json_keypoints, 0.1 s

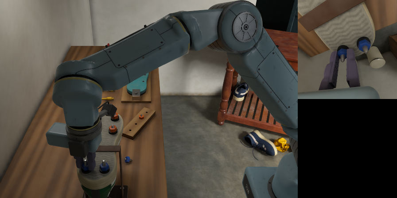R 617 107 206, 0 0 -100, -97 22 0, 15. Camera 491 570 681, 0 -83 -55, -100 0 1
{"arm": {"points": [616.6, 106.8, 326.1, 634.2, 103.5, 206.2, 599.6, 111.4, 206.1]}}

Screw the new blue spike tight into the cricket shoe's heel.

{"arm": {"points": [617.9, 110.1, 326.1, 626.1, 104.1, 206.2, 610.7, 116.7, 206.1]}}
